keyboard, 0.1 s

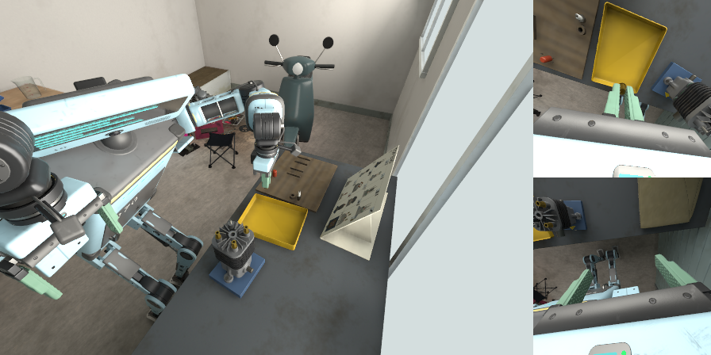R -291 358 204, 0 100 0, -33 0 -95, 110. L 1 541 572, 0 100 0, -30 0 -96, 10. Base. Camera 1484, 0 67 74, 100 0 0

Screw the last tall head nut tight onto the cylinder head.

L> a11 r7 s18 q4 x10
